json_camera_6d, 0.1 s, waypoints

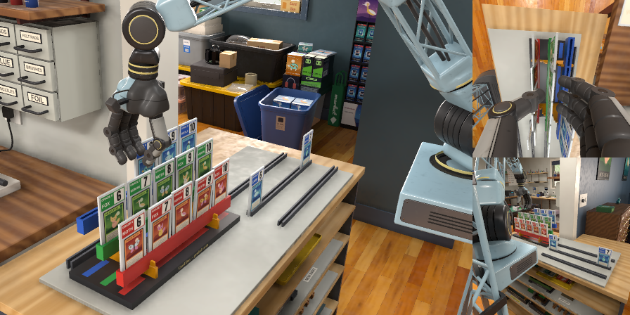R -210 -8 1071, -12 89 44, -85 -32 42, 22, tips 0 -24 176, 30 21 178, 0 21 178, -30 22 178. Base. Camera 743, 5 -91 -40
{"arm": {"position": [-0.210, -0.008, 1.071], "rotation": [-0.512, 0.322, -0.797, -0.850, -0.323, 0.416], "gripper": 0.022, "thumb": [0.000, -0.024, 0.176], "index": [0.030, 0.021, 0.178], "middle": [0.000, 0.021, 0.178], "ring": [-0.030, 0.022, 0.178]}, "base": [0.000, 0.000, 0.000]}

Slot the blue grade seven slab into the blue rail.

{"arm": {"position": [-0.149, -0.039, 1.146], "rotation": [-0.512, 0.327, -0.794, -0.851, -0.318, 0.418], "gripper": 0.021, "thumb": [0.000, -0.024, 0.175], "index": [0.030, 0.021, 0.178], "middle": [0.000, 0.021, 0.178], "ring": [-0.030, 0.022, 0.178]}, "base": [0.001, 0.000, 0.001]}
